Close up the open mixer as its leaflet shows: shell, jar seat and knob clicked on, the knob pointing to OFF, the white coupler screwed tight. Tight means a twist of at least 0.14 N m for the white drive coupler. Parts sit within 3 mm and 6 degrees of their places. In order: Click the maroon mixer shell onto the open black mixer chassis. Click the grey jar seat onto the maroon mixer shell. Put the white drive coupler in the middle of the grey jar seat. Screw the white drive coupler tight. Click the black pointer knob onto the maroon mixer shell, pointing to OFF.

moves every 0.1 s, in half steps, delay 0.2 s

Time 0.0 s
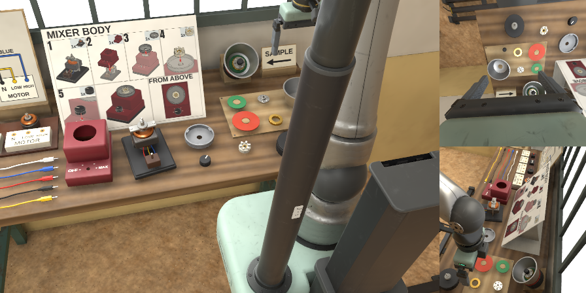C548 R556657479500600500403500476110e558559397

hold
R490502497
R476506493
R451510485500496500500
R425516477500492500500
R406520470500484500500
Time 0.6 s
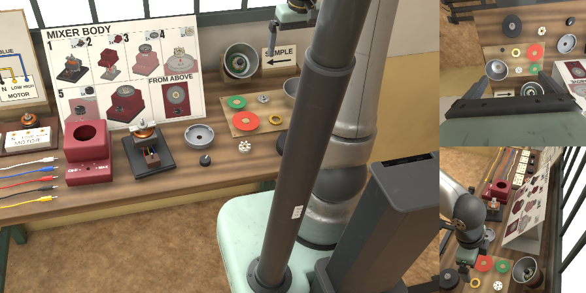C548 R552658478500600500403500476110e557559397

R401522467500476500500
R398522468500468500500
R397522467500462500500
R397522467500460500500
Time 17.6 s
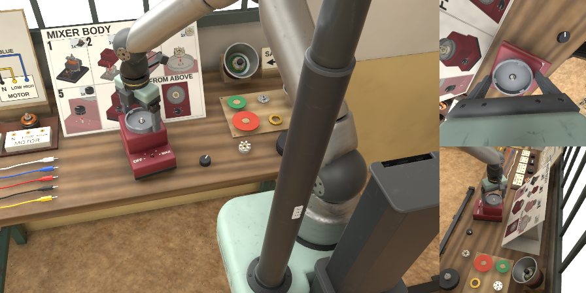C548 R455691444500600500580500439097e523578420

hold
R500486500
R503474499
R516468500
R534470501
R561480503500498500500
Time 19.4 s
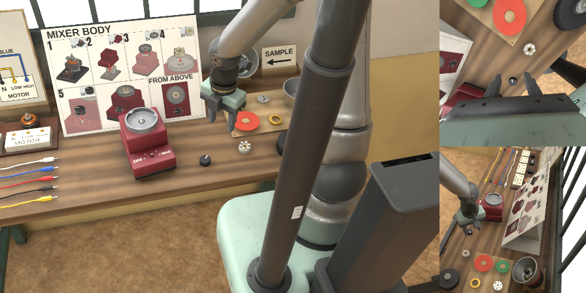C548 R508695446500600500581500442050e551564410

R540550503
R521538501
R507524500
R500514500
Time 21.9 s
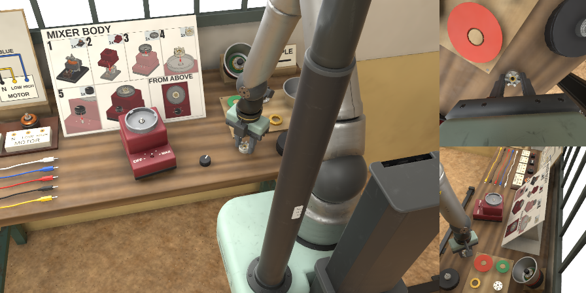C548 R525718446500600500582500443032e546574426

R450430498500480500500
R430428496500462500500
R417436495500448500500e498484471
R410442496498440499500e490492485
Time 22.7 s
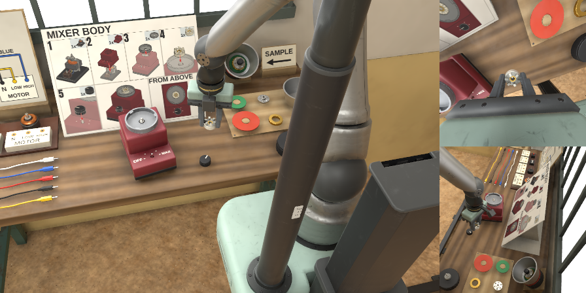C548 R497693445500600500600500496032e550567415

R398464496500438500500
R396470495500444500500
R396476495501450503500
R407486496501466503500
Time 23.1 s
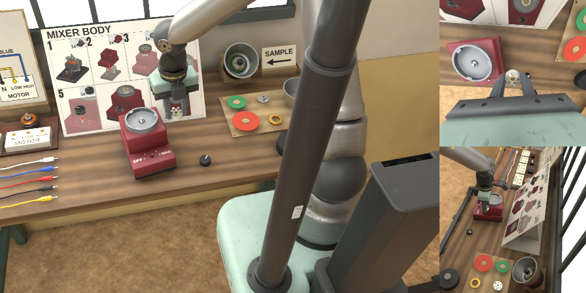C548 R475684445501600500591499542032e544570420

R423498496500484500500
R450510498500494500500
R478518498
R496514500
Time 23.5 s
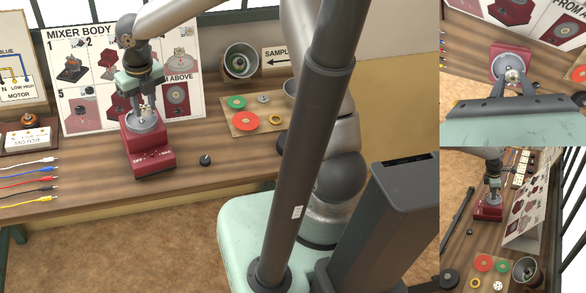C548 R458682444501600500580500560032e534578427

hold
R500502500
hold
hold
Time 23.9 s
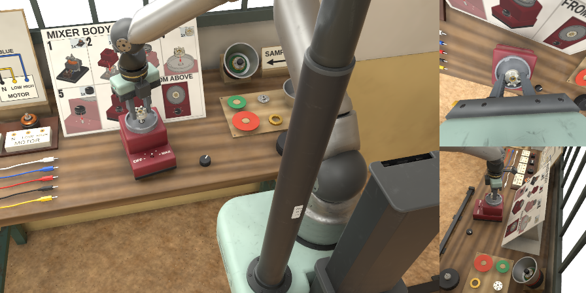C548 R455685444500600500579500561032e531580429

R500506500
R500512500
R500516500
R500514500
R500512500
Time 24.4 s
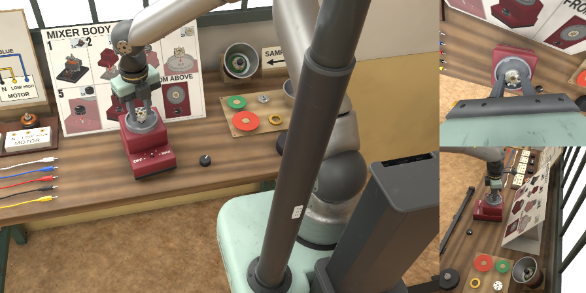C548 R455686444500600500579500561032e531581429

R500510500
hold
hold
R500502500500532500500
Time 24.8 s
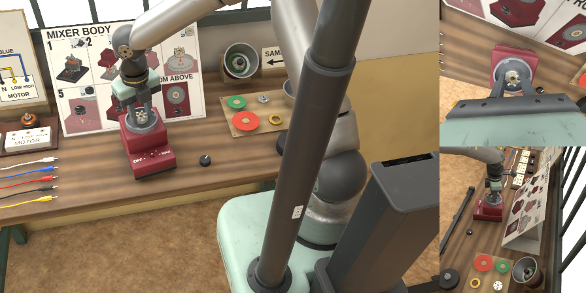C548 R455689444500600500579500561032e530581430

R500502500500568500500
R500502500500588500500
R500502500500598500500
R500502500500600500500
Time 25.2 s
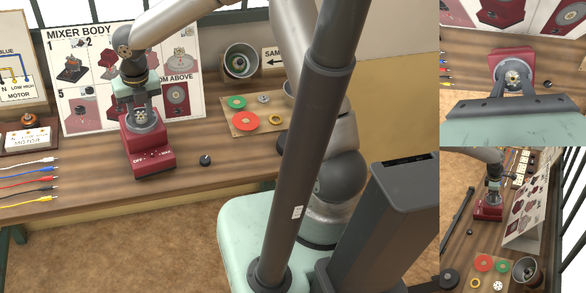C548 R455689444500600500595500532032e529580428

R500502500500602500500
R500502500500602500500
R500502500500602500500
R500502500500602500500
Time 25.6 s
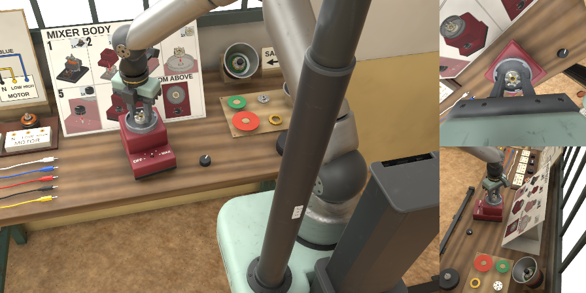C548 R455689444500600500590500457032e525578421

R500502500500600500500
R500502500500600500500
R500502500500602500500
R500502500500602500500
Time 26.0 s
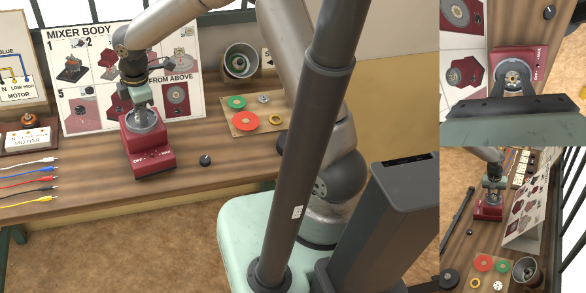C548 R455689444500600500535500406032e522576416

R500502500500602500500
R500502500500602500500
R500502500500600500500
R500502500500600500500
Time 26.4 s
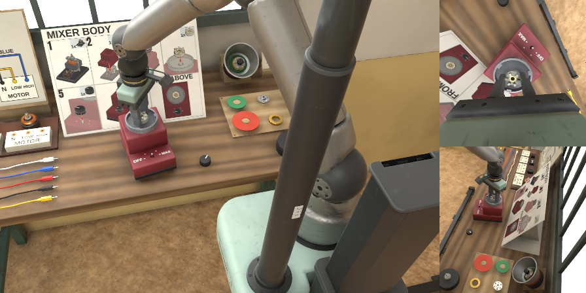C548 R455689444500600500469500405032e518575410

R500502500500602500500
R500502500500602500500
R500502500500602500500
R500502500500600500500
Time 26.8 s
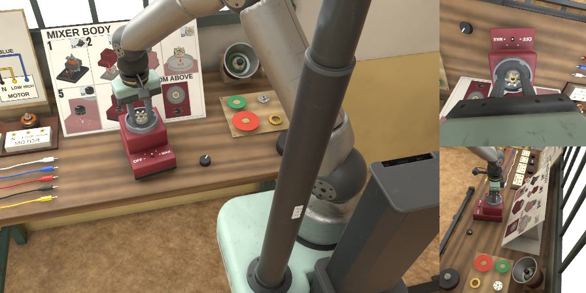C548 R455689444500600500407500463032e515575405

R500502500500600500500
R500502500500602500500
R500502500500602500500
R500502500500602500500e479506469
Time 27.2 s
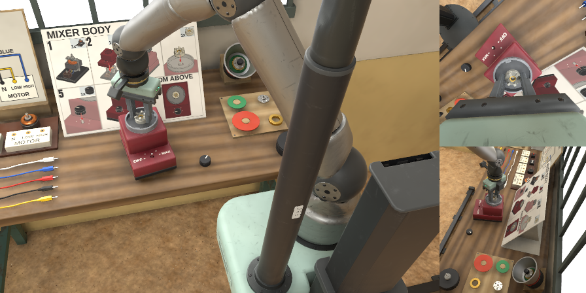C548 R455689444500600500407500538032e511575400

R500502500500600500500
R500502500500590500500
R500502500500576500500
R500502500500546500500
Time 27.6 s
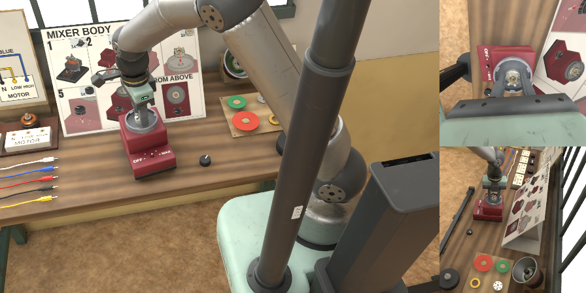C548 R455689444500600500451500587032e507576394

hold
hold
hold
R500502500500494500514
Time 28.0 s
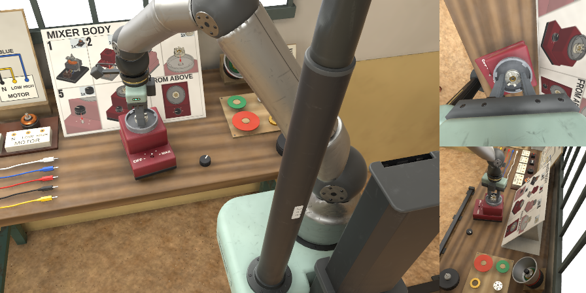C548 R455689444500600500486500599032e505577391

R500502500500486500508
R500500500500464500500
R500498500500440500500
R500500500500418500500
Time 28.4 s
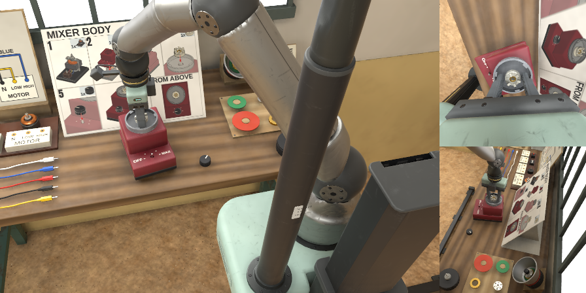C548 R455689444500600500481500598040e505577392

R499500502500402500500
R499500502500396500500
R500500500500396500500
R501500498500396500500
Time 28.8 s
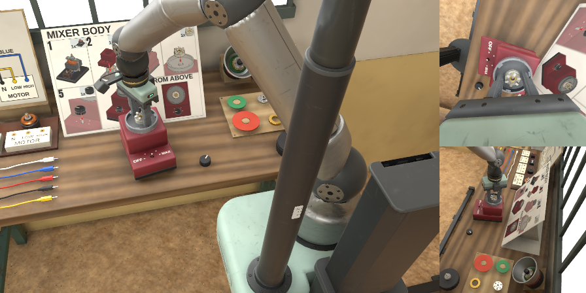C548 R455689444500600500423500564040e508575396

R500500500500396500500
R500498500500396500500
R500498500498396499500
R500500500498396499500
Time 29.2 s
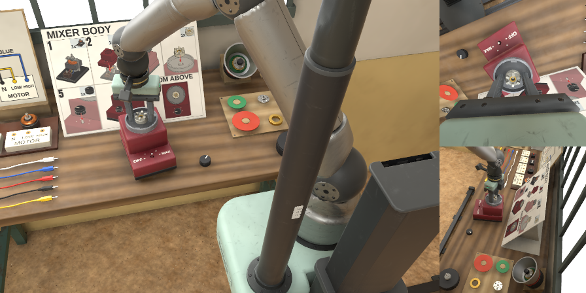C548 R455689444500600500401500490040e512575401

R499502502500396500500
R500500500500396500500
R501500498500396500500
R500500500500396500500
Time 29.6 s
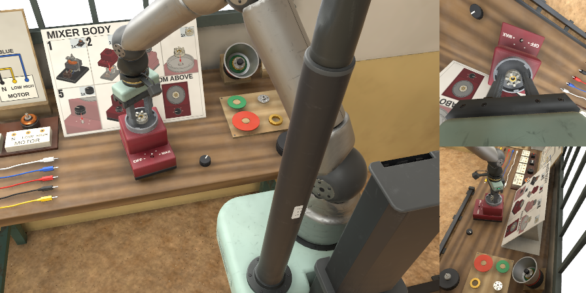C548 R455689444500600500430500429040e516575407

R500500500500396500500
R500500500500396500500
R500500500500396500500
R500500500500396500500
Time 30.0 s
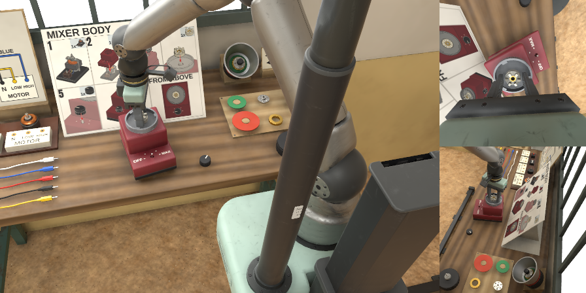C548 R455689444500600500512500401040e520575412

R500500500500396500500
R500500500500396500500
R500500500500396500500
R500500500500396500500
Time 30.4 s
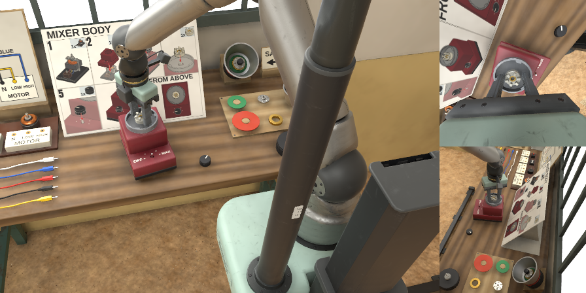C548 R455689444500600500579500439040e523577418

R500500500500396500500
R500500500500396500500
R500500500500396500500e514512527
R500500500500396500500
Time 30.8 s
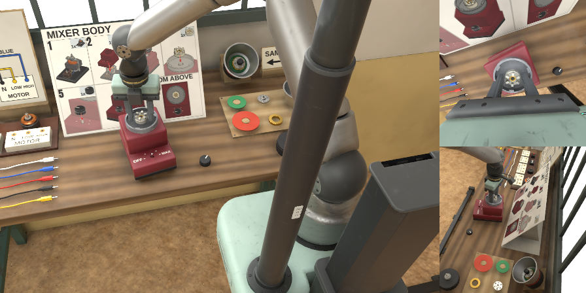C548 R455689444500600500599500514040e527579425

R500502500500398500500
R500500500500408500500
R500500500500422500500
R500500500500454500500
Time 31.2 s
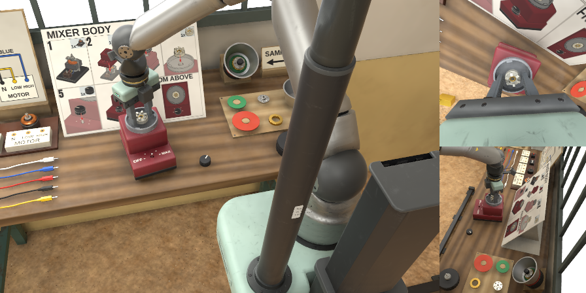C548 R455689444500600500561500579040e531582431

hold
hold
R500500500500506500489
R500500500500514500500
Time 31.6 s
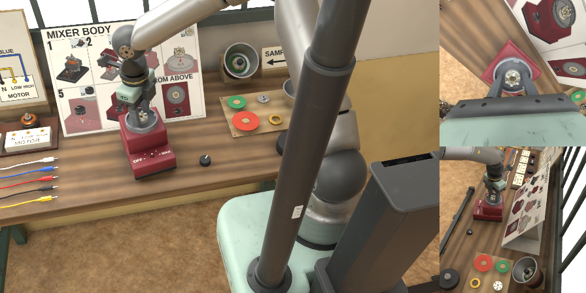C548 R455689444500600500536500593040e532584435

R500500500500536500500
R500500500500560500500
R500500500500582500496
R500500500500596500500
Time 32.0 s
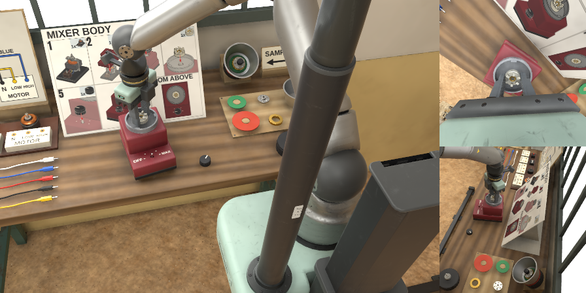C548 R455689444500600500554500584032e532584433

R500500500500602500500
R500500500500604500500
R500500500500604500500
R500500500500604500500
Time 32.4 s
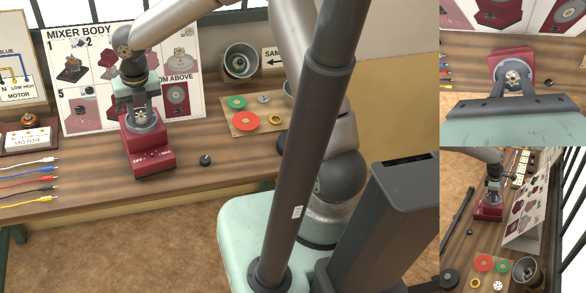C548 R455689444500600500596500527032e528580427

R500500500500604500500
R500500500500604500500
R500500500500604500500
R500500500500604500500
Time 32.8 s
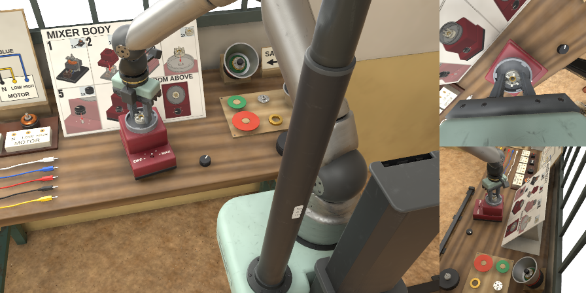C548 R455689444500600500587500450032e524577421

R500500500500602500500
R500500500500604500500
R500500500500604500500
R500500500500604500500
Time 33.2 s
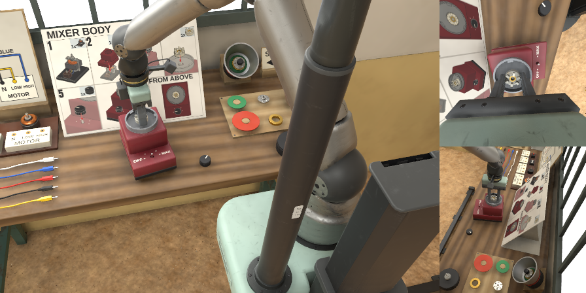C548 R455689444500600500525500403032e521576415

R500500500500604500500
R500500500500604500500
R500500500500604500500
R500500500500604500500
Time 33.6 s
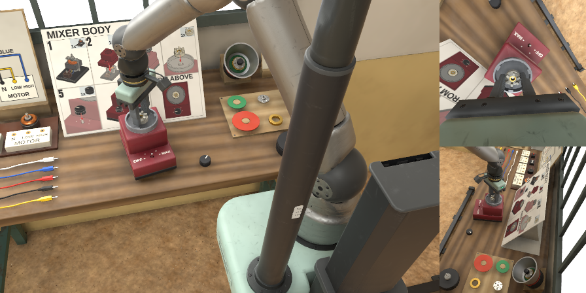C548 R455689444500600500449500414032e517575409

R500500500500604500500
R500500500500604500500
R500500500500604500500
R500500500500604500500
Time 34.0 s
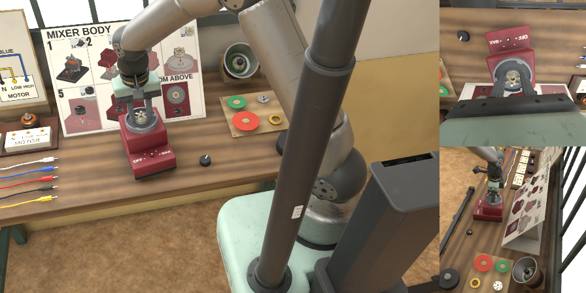C548 R455689444500600500403500476032e514574404

R500500500500602500500
R500500500500602500500
R500500500500604500500e479506469
R500500500500604500500
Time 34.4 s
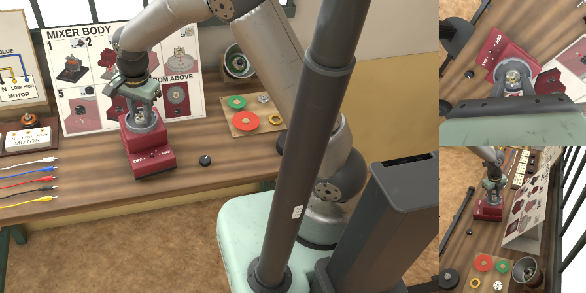C548 R455689444500600500415500552032e510575399

R500500500500604500500
R500500500500604500500
R500500500500604500500
R500500500500602500500
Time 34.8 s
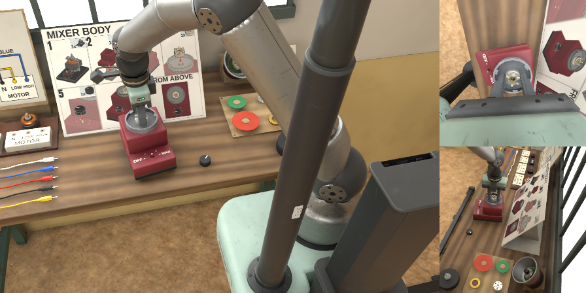C548 R455689444500600500478500597032e506576392

R500500500500594500500
R500500500500578500500
R500500500500546500500
hold
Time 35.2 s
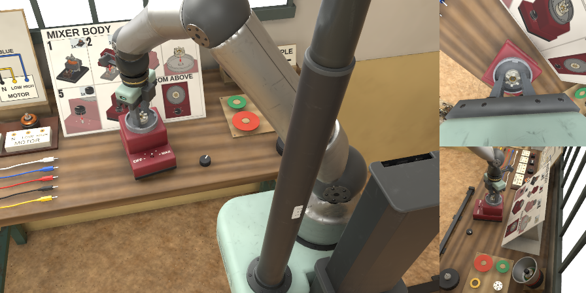C548 R455689444500600500548500588032e502578387

hold
R500500500500494500515
R500500500500486500508
R500500500500464500500
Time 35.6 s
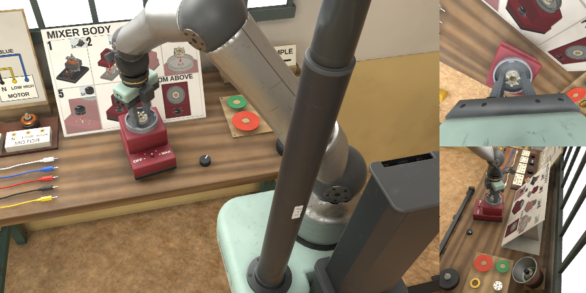C548 R455689444500600500559500581032e501579385

R500502500500440500500
R500502500500418500500
R500500500498402499500
R500498500498394499500
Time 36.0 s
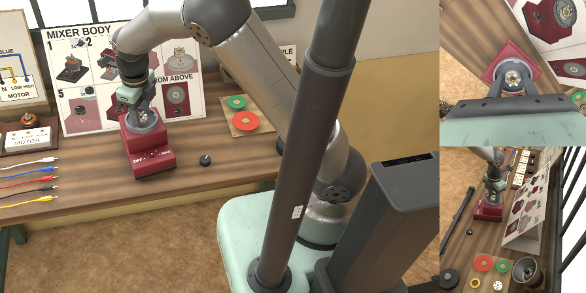C548 R455689444500600500528500596040e502578387

R500500500500392500500
R500500500499394502500
R500500500499394502500
R502500501500394500500
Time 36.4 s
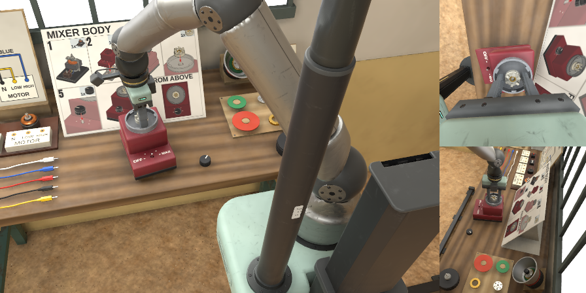C548 R455689444500600500451500587040e506576393

R500500500500394500500
R500500500500394500500
R500500500500394500500
R500498500500394500500
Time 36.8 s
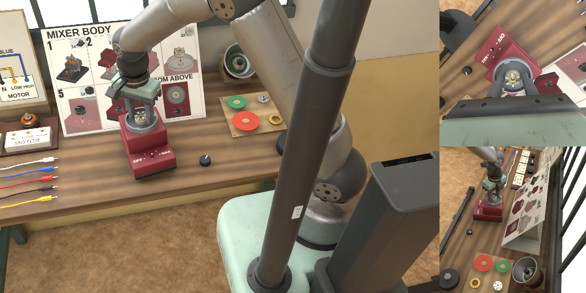C548 R455689444500600500403500525040e511575399

R499498502500394500500
R500500500500394500500
R500502500500394500500
R500500500500394500500
